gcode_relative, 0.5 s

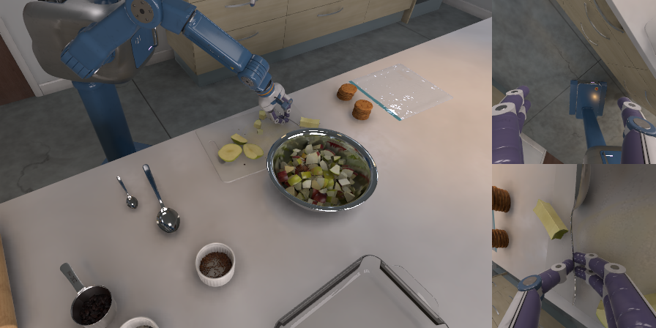R 732 -143 23, 42 30 -85, -50 -71 -50, 0, tips 0 -8 144, 12 6 146, -12 6 146. L 547 225 262, 0 0 -100, 0 -100 0, 126, tips 0 75 145, 12 -74 147, -12 -74 147. Camera 793 -1002 736, -14 65 -75, 97 23 1

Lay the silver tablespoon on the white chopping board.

T1 G91 G1 X1.1 Y0.8 Z1.2 A0.0 B0.0 C0.0 S14.9
T1 M100 (thumb) 0.0 -31.6 12.6
T1 M100 (index) 0.0 28.5 9.7
T1 M100 (middle) 0.0 29.1 10.6
